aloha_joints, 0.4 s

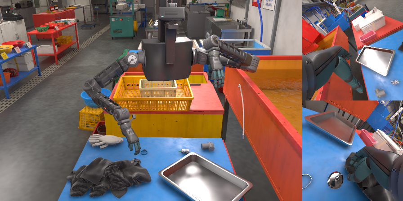R joints 15 62 -38 110 49 -45 14, 497 -292 123, 1 0 -100, 91 42 1, 35, tips 15 22 124, 24 72 126, 6 72 125, -10 40 66. L joints 84 50 -55 126 68 -104 65, 463 166 500, 0 0 -100, -100 0 0, 96, tips 15 12 123, 21 -106 124, 4 -106 125, -13 -107 122. Torso joints 446. Base. Camera 1792 -373 1004, -91 13 -40, 15 99 -2
[1.465, 0.875, -0.967, 2.203, 1.188, -1.818, 1.137, 1.00, 0.015, 0.012, 0.123, 0.021, -0.106, 0.124, 0.004, -0.106, 0.125, -0.013, -0.107, 0.122, 0.270, 1.083, -0.659, 1.913, 0.849, -0.789, 0.253, 0.37, 0.015, 0.022, 0.124, 0.024, 0.072, 0.126, 0.006, 0.072, 0.125, -0.010, 0.040, 0.066, 0.446, 0.000, 0.000, 0.000]

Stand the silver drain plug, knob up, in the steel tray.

[1.465, 0.875, -0.967, 2.203, 1.187, -1.819, 1.137, 1.00, 0.015, 0.012, 0.123, 0.021, -0.106, 0.124, 0.004, -0.106, 0.125, -0.013, -0.107, 0.122, 0.246, 1.126, -0.649, 1.917, 0.884, -0.756, 0.237, 0.37, 0.015, 0.021, 0.124, 0.024, 0.072, 0.126, 0.006, 0.072, 0.125, -0.010, 0.040, 0.066, 0.446, 0.000, 0.000, 0.000]
